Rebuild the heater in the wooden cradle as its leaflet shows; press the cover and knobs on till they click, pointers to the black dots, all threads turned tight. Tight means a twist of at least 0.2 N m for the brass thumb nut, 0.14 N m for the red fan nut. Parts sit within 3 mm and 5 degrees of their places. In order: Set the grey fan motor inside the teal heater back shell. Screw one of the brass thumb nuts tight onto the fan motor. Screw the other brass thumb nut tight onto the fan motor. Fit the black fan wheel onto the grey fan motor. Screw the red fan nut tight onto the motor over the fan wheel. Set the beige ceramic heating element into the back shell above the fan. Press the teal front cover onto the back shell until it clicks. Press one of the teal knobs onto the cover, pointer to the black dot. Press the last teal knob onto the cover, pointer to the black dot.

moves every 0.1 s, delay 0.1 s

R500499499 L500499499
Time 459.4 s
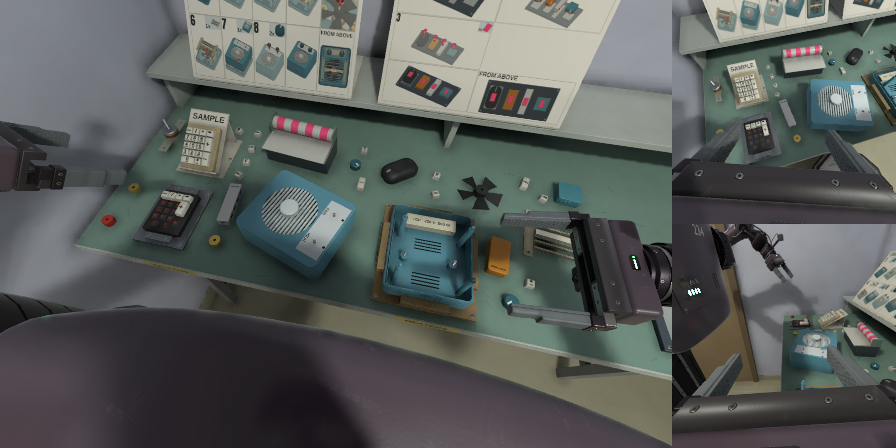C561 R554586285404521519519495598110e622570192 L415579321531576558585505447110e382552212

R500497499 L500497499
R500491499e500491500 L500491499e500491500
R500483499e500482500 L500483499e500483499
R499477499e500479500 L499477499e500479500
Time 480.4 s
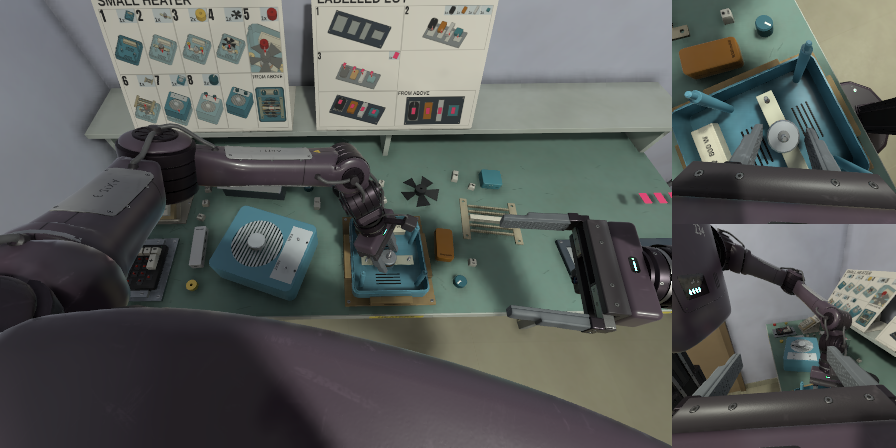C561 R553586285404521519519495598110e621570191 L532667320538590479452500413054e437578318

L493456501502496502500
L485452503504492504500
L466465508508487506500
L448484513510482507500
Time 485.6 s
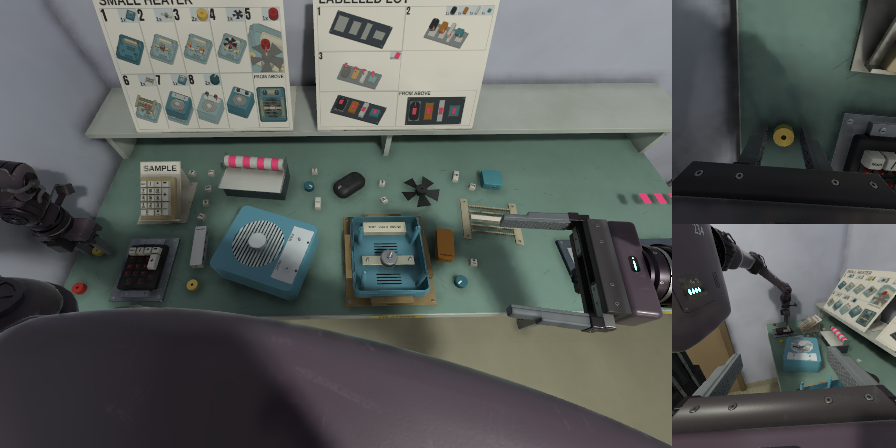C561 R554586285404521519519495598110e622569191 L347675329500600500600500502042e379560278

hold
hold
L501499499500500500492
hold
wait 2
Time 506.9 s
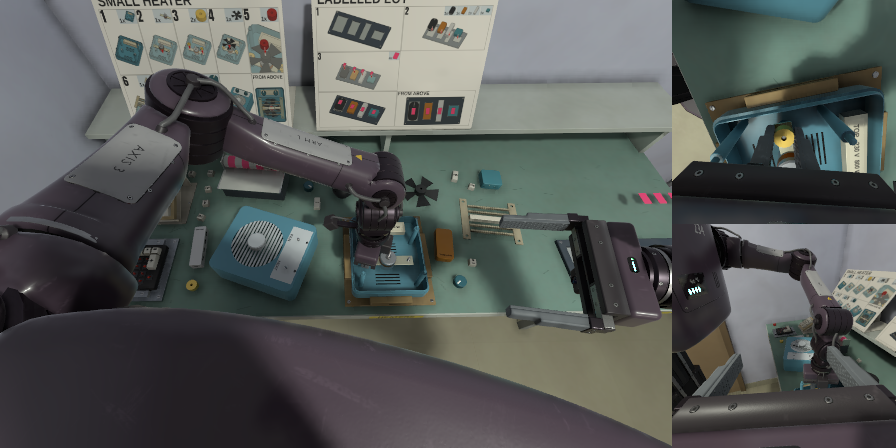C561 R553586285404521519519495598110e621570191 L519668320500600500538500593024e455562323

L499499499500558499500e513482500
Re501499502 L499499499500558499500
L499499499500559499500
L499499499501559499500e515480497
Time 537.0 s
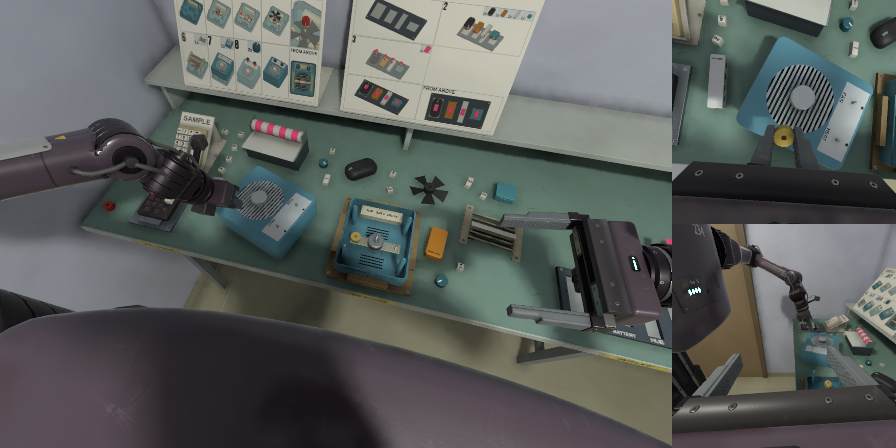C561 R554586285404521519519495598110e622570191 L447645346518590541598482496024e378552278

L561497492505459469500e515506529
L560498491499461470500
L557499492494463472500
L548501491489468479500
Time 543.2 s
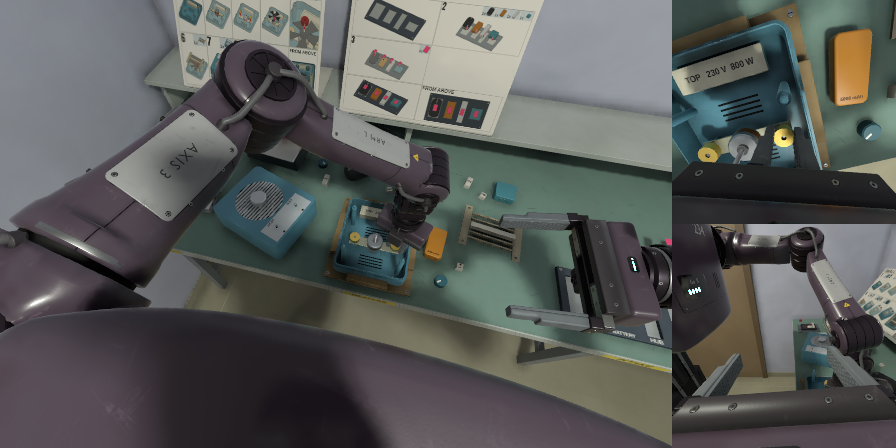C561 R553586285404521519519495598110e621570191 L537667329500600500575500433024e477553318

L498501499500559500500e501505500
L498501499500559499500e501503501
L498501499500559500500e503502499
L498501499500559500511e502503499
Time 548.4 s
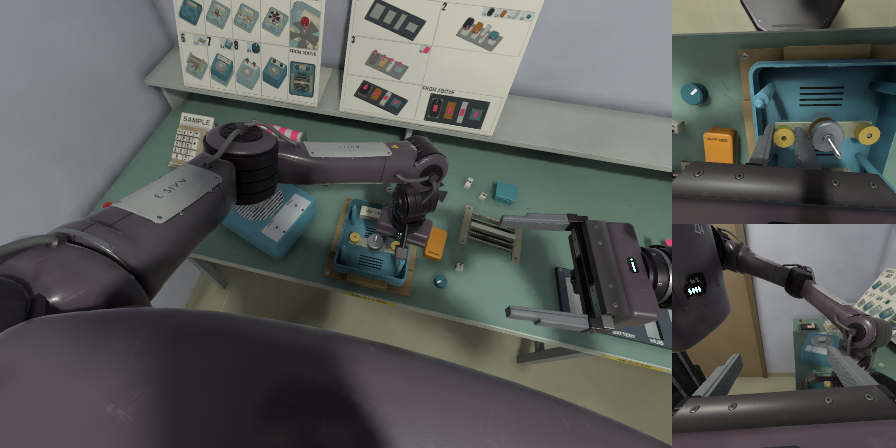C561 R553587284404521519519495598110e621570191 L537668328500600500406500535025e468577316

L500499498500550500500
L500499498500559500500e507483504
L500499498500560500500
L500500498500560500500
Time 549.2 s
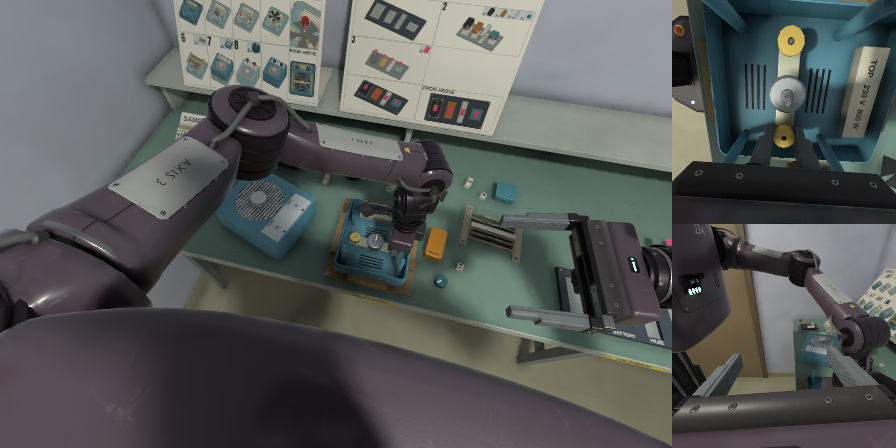C561 R553586285404521519519495598110e621570191 L537668328500600500538500593025e472566318

L500500498500560499500e511482500
L500500498500560499500
L500500498500559500500
L500500498500559500500
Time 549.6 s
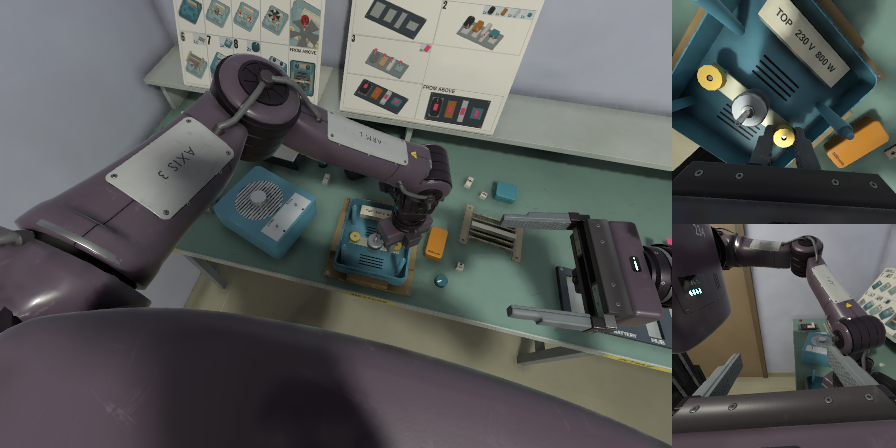C561 R553586285404521519519496598110e621570191 L537667328500600500599500517025e477555318

L500500498500560499500e506491497
L500500498500559499500e501500499
L500500498500559499500e500503500
L500500498500560499500e501502500
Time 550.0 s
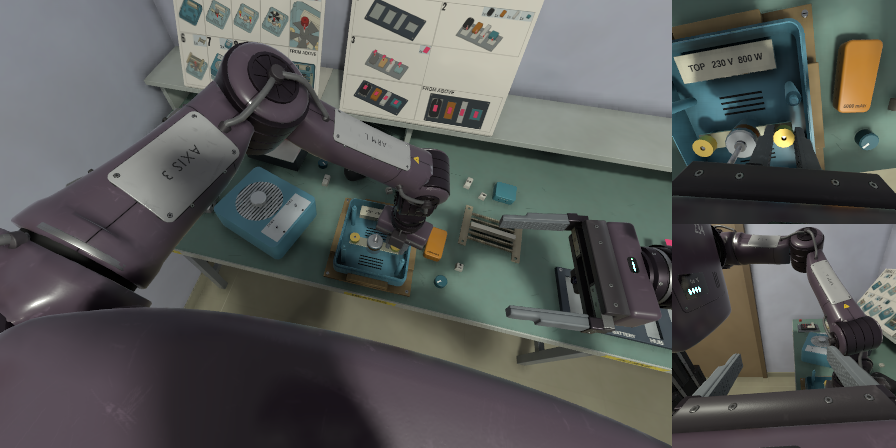C561 R553587285404521519519495598110e621570191 L537668328500600500582500443025e478553317

L500500498500560499500e502499499
L500500498500559499500e501502500
L500500498500559500500e501504499
L500500498500559500500e502503499
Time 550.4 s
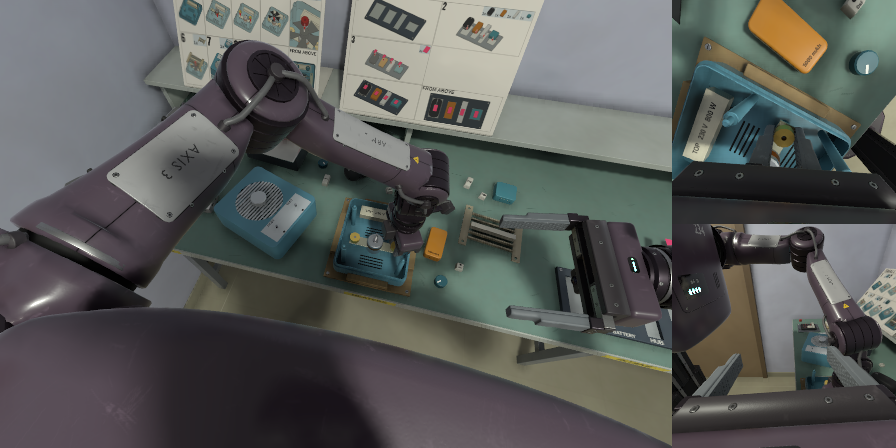C561 R553586284404521519519495598110e621570191 L537668328500600500495500400025e478553317

L500500498500560499510e502501500
L500500498500560499509e501501500
L500500498500555500500
L499500498500534500500
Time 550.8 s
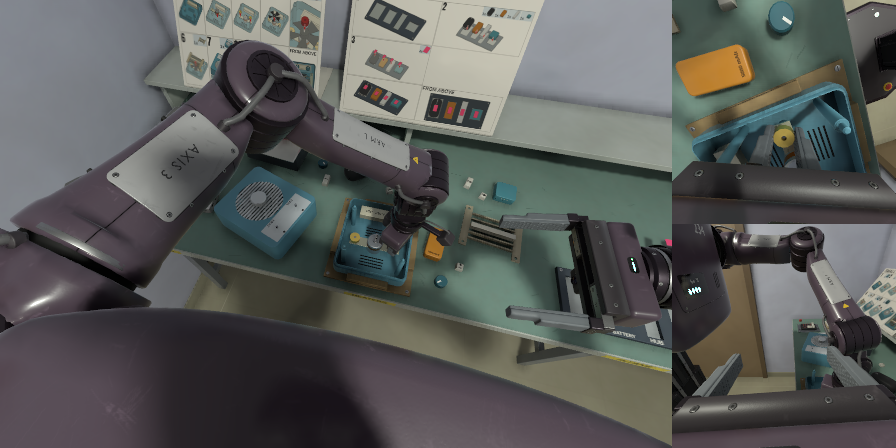C561 R553586284404521519519495598110e621570191 L537668328500600500426500432026e478553317

L499499500500512500500
hold
hold
hold
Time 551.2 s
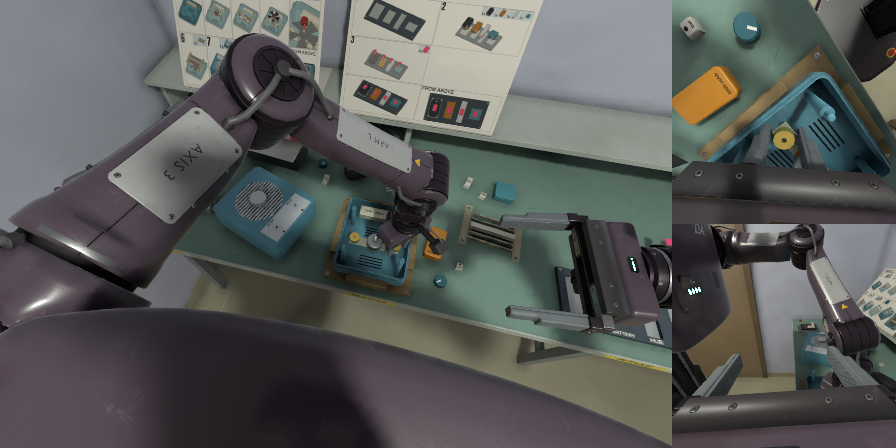C561 R553586285404521519519495598110e621570191 L537668328500600500414500449034e479551317

hold
hold
L499499499500475499500e489518504
L499499499500451499500
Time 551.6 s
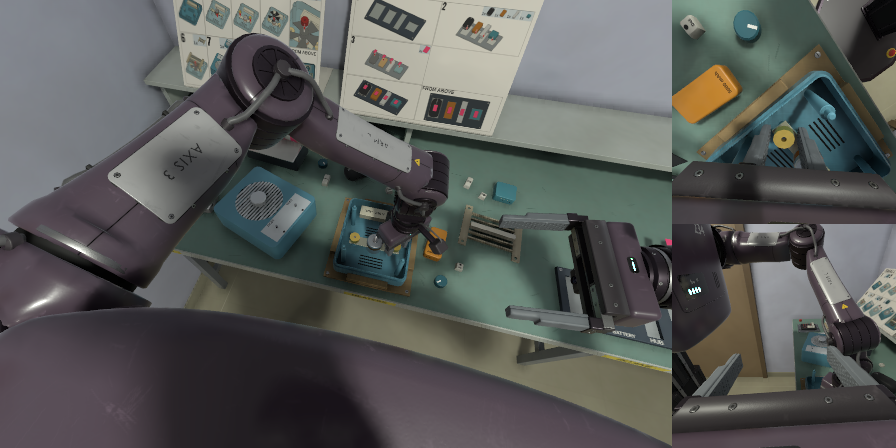C561 R553587285404521519519495598110e620570191 L538668328501600500423501436034e477554318

L497500500500442500500
L499499499500442500500
L499499498500441500500
L499499499500441500500
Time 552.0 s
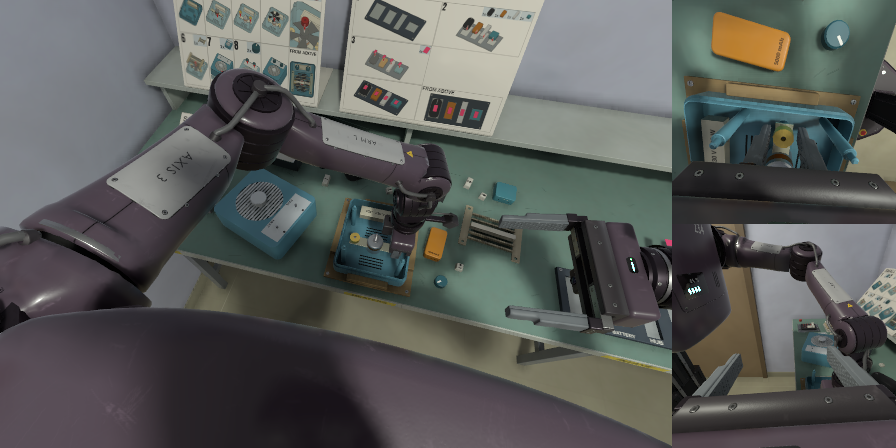C561 R553587284404521519519495598110e621570191 L538668328501600500490500401034e473561318

L499499499500442500500
L498500499499442500500
L498500499499442500500e498514497
L499499500500442500500
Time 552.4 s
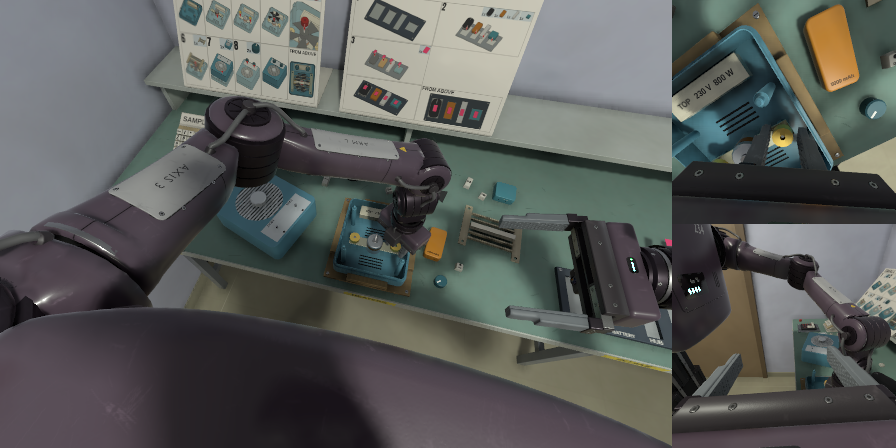C561 R553587285404521519519495598110e621570191 L537668328500600499579499438034e470570318

L500499499500441500500
L499500499500441500500
L498500499500442500500e500510497
L498499499500442500500e502502499
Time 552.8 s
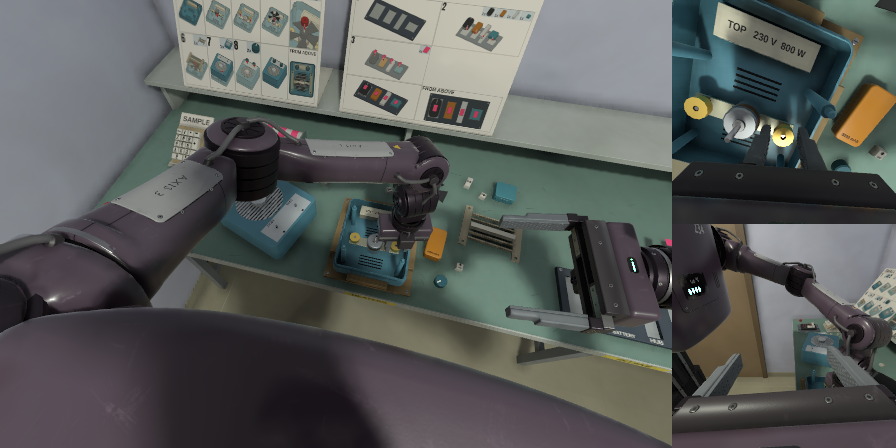C561 R553587285404521519519495598110e621570191 L537668328501600500599499512034e468575316

L499499499500441500500e503501499
L500499499500441500500e503500499
L499499499500442500500e504500499
L499498500500442500500e503499499
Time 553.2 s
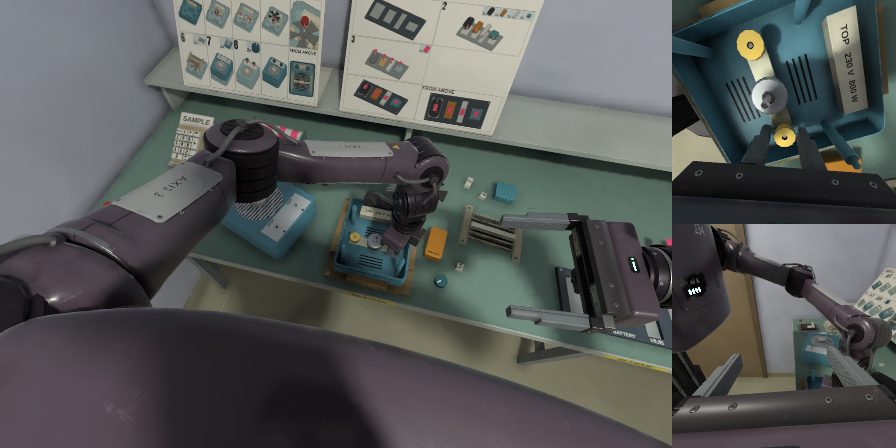C561 R553586285404521519519495598110e621570191 L537668328500600500553500585034e468576316

L499499499500441500500e503500499
L499500499500441500500e502500499
L499499499499441500500e502501499
L499499499499441499492e501500500
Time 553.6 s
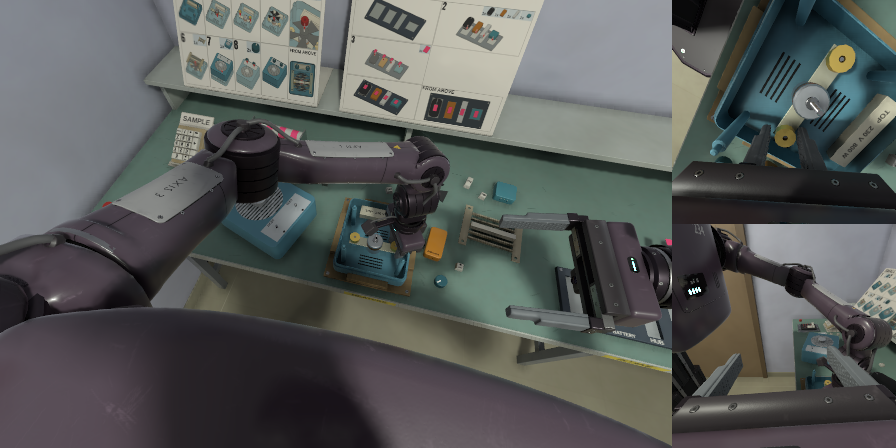C561 R553586285404521519519495598110e621570191 L537667328500600500456500590034e468576316

L498500499500441500500e502499500
L498499500500446500500
L499499499500467500500e502502498
L499500499500488500500
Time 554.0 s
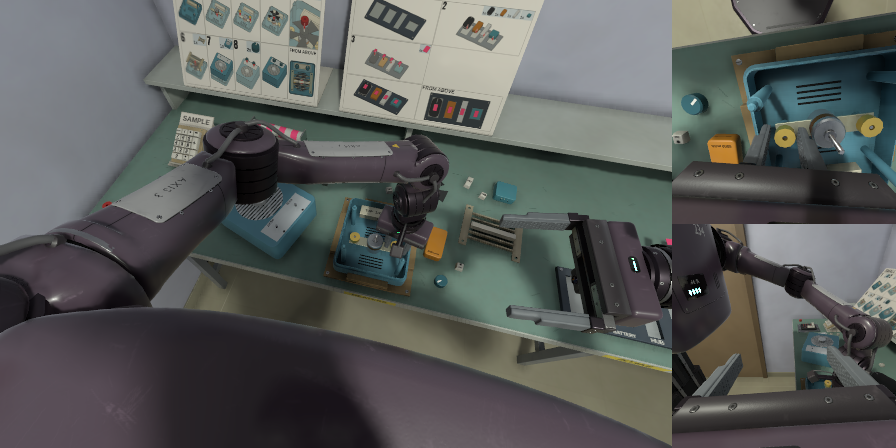C561 R553586285404521519519495598110e621570191 L537667328500600500408500540032e468576316

L499499499500498500492
hold
hold
hold
L500499499500525499492
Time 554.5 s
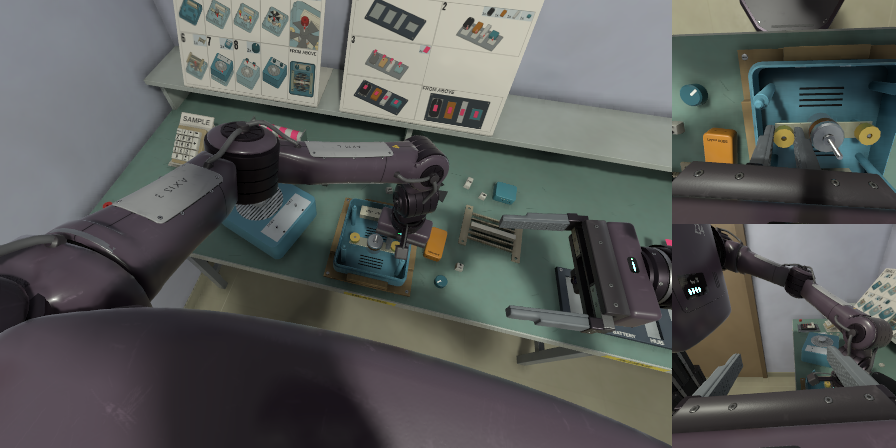C561 R553586284404521519519495598110e621570191 L537668328500600500406500535024e468576316

L500499499500550499500
L500499499501558500500
L500499499501559500500e507484503
L500499499500559499500
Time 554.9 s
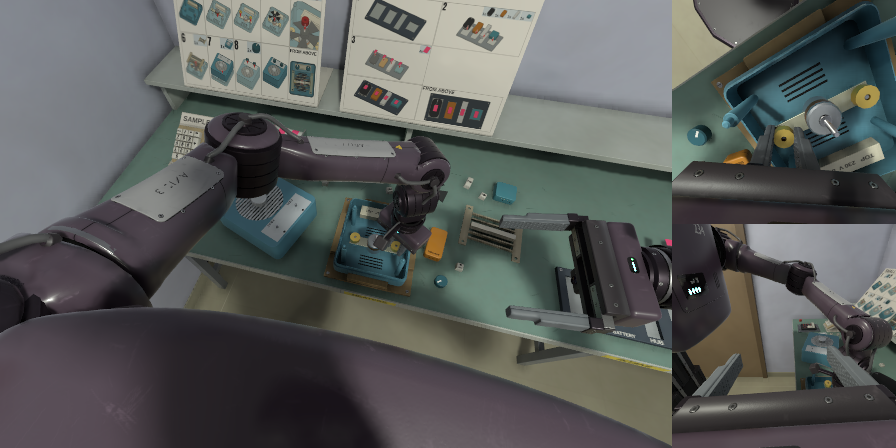C561 R553586285404521519519495598110e621570191 L537668328500600500442500582024e469573317

L500499498500559500500
L500499498500559500500e509483501
L500499498500559499500
L500499498500558499500
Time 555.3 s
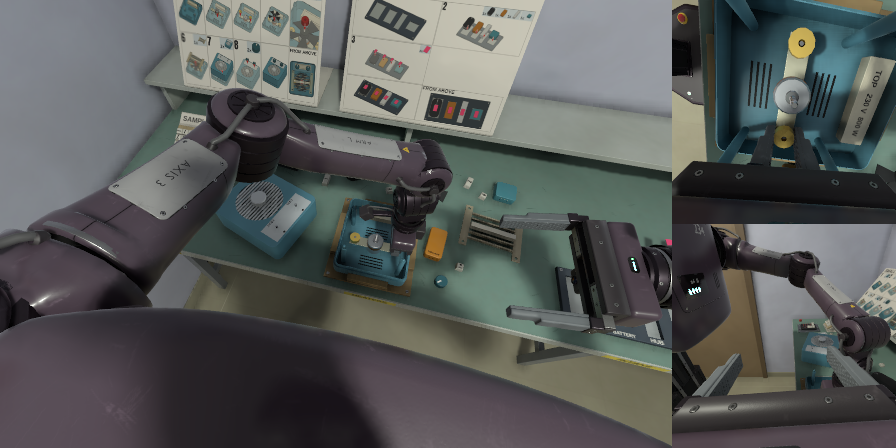C561 R553586284404521519519496598110e621570191 L537668328500600500539500592024e473563318

L500499498500558500500e511482498
L500499498500559500500
L500499498500559499500
L500499497500559499500
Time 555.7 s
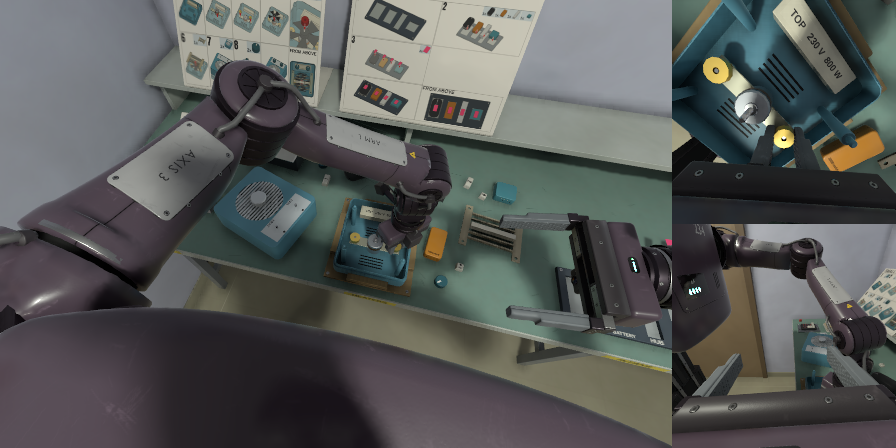C561 R553586284404521519519495598110e621570191 L537668328500600500596500528024e477556318

L500499497500559499500e508491498
L499499497500559499500e502500500
L499499497500559499500e501501500
L499499498500558499500e502501500
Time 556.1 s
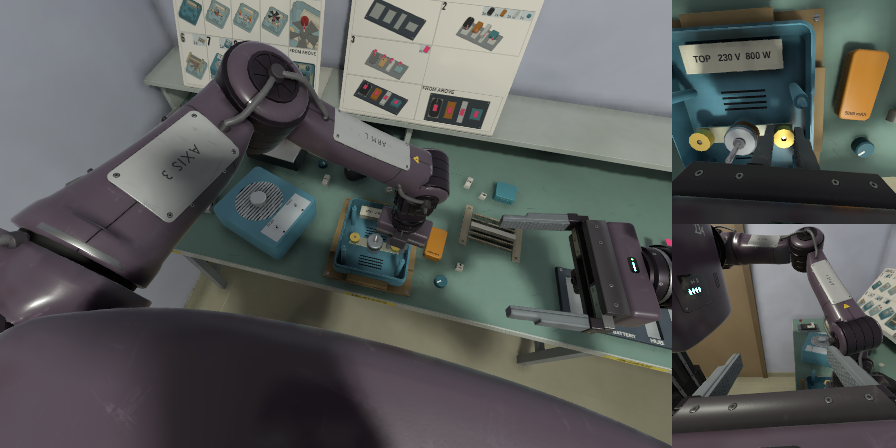C561 R553586284404521519519496598110e621570191 L537668328500600500587500451024e478553317

L499499498500559499500e502501500
L499499498500559499500e500502500
L499499498500559499500e499502500
L499499498500558500500e502502499
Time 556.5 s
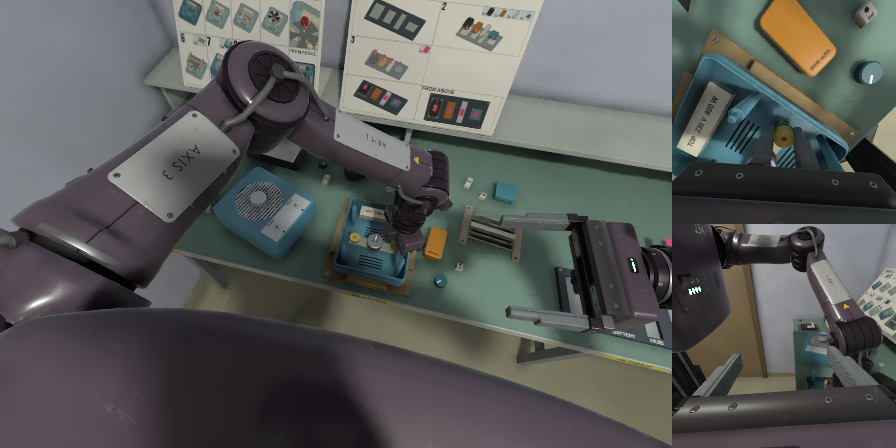C561 R553587284404521519519495598110e620570191 L537668328500600500516500401024e478553317

L499499498500558500511e501500498
L499499498500559500500e501502499
L499499499500555500500
L498499500500534500500
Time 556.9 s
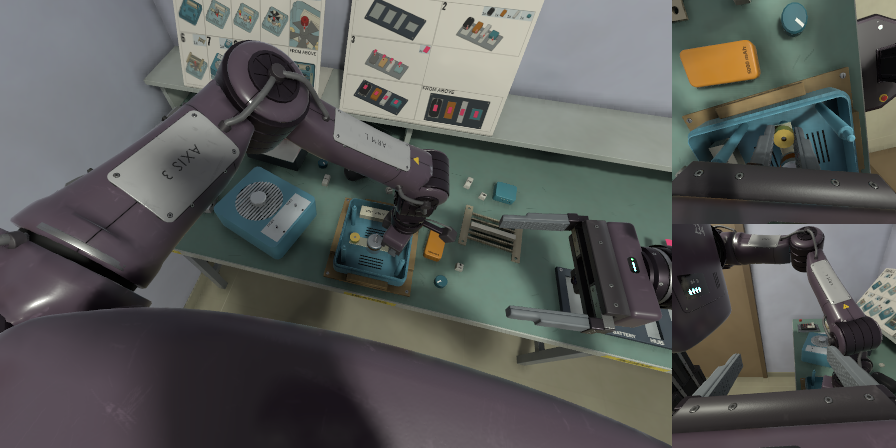C561 R553586284404521519519495598110e621570191 L538668328500600500433500426031e478553317

hold
hold
hold
hold
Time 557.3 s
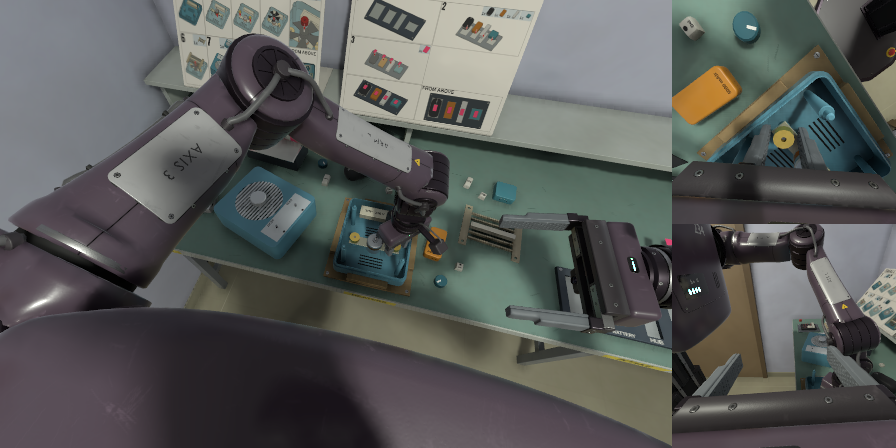C561 R553586285404521519519495598110e621570191 L537668328500600500414500449035e479551317

hold
L499499499500475499500e490518504
L499499499500450499500
L497500500500442500500
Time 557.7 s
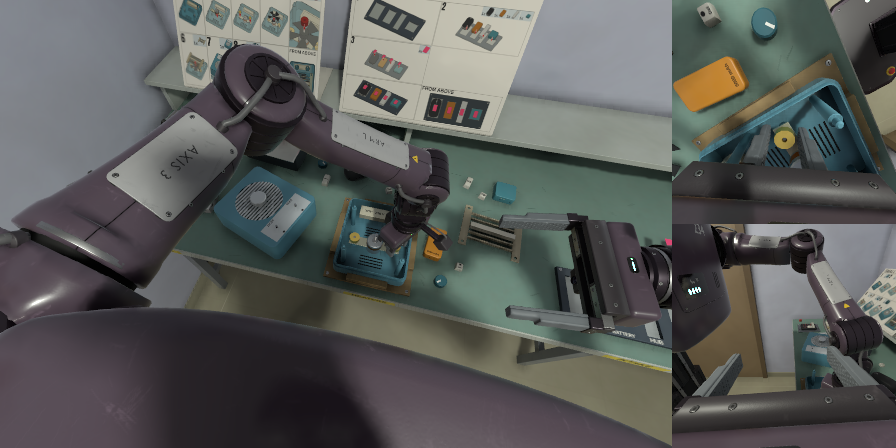C561 R553587285404521519519495598110e620570191 L537668328501600500439500421035e475557318

L499499500500442500500
L499499498500442500500
L499499498500441500500
L499500499500442500500
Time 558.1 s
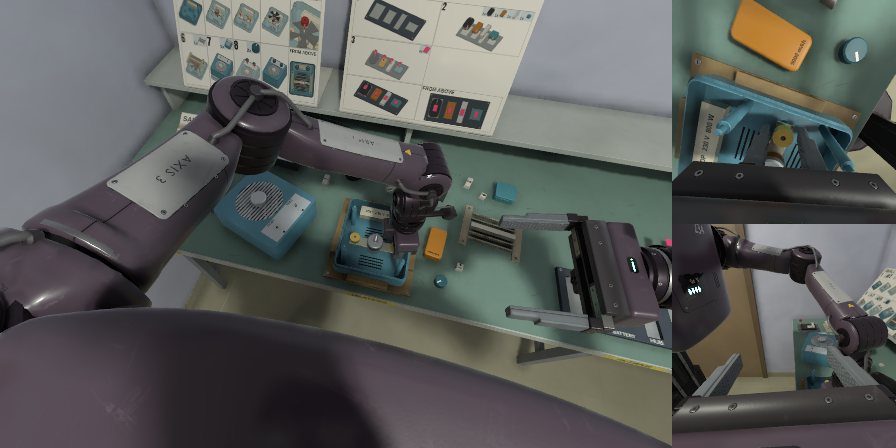C561 R553587284404521519519495598110e621570191 L537668328500600500512500401035e472563318

L498500500500442500500e498513498
L498499499500441500500
L499499499500441500500
L499500499499442500500
